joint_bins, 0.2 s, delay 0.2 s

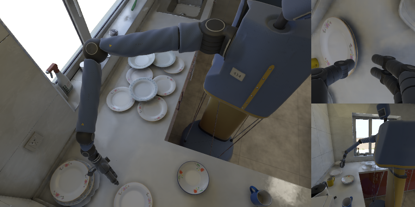R joints 88 56 -123 84 -27 28 -129, 819 -382 64, 14 59 -80, -20 -77 -60, 34, tips 0 -29 176, 15 27 178, -15 27 178. Torso joints 855. Base. Camera 832 -54 1253, -42 -30 -86, -55 84 -2

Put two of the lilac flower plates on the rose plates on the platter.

122 117 134 128 130 119 136 57 128 128 128 128 128 128 128 128 128 128 128 128 128
